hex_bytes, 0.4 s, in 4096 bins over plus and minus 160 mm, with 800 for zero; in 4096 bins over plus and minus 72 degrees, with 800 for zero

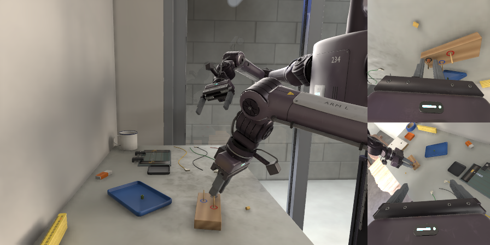R 105 106 934, -33 66 -68, -76 24 60, 110. L 91 286 632, -34 90 29, -64 0 -77, 22. Camera 330, 0 17 99, 100 -1 0

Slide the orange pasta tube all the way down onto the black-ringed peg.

8008008008008008000007CD8004FD7F8786801709
